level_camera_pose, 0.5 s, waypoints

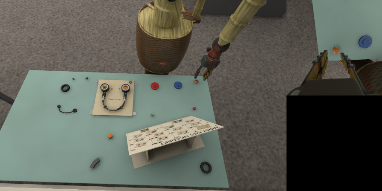R 406 820 584, -1 100 0, -100 -1 2, 47. Base. Camera 887, 2 88 47, 100 -2 0
R602705396499600500400499502047 B500500500

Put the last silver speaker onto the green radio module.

R603709396500600500400500502047
